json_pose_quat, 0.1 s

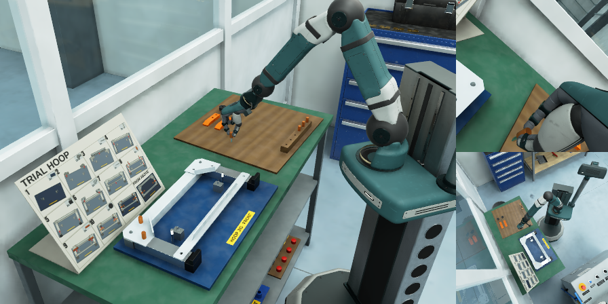R 403 -394 950, -1 0 -100, 64 -77 0, 1, tips 15 35 124, 16 58 125, 7 45 63. Base. Camera 817 875 1746, -25 -80 -55, -95 30 1
{"arm": {"position": [0.403, -0.394, 0.950], "rotation": [0.001, -0.940, -0.341, 0.003], "gripper": 0.001, "thumb": [0.015, 0.035, 0.124], "index": [0.016, 0.058, 0.125], "middle": [0.007, 0.045, 0.063]}, "base": [0.000, 0.000, 0.000]}

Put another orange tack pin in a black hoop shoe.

{"arm": {"position": [0.465, -0.353, 0.949], "rotation": [-0.002, -0.916, -0.402, 0.000], "gripper": 0.000, "thumb": [0.017, 0.048, 0.120], "index": [0.018, 0.046, 0.121]}}
